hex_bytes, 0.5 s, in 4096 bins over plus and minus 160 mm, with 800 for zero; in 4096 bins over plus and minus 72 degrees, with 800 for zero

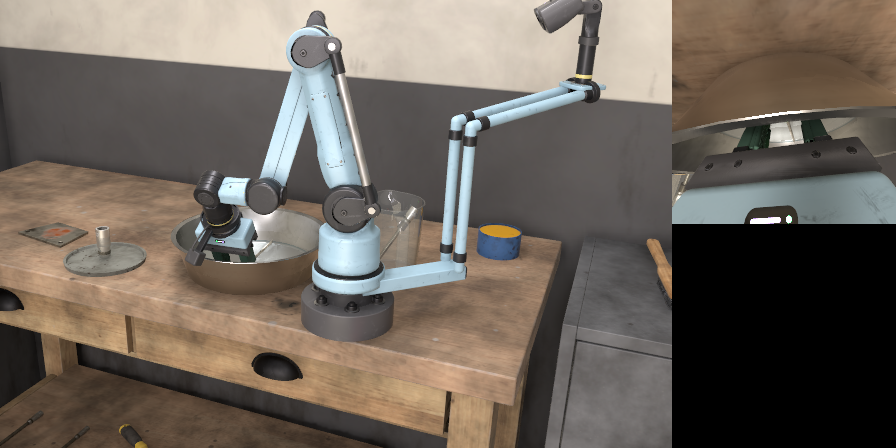R -172 563 1273, 14 88 45, -95 0 30, 41. Camera 586, 1 35 94, 100 -2 0

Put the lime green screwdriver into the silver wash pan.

7A080063F7D97FD7BA904
